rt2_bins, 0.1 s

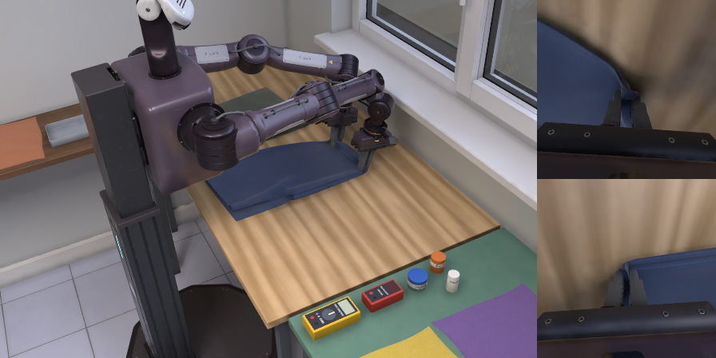R 593 -71 17, -21 9 -97, -98 0 21, 8. L 593 78 17, -21 -9 -97, 98 0 -21, 12. Base. Camera -310 -1275 1136, 34 71 -61, 87 -48 -8

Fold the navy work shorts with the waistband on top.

0 128 128 128 128 128 128 240 128 128 128 128 128 128 240 128 128 128
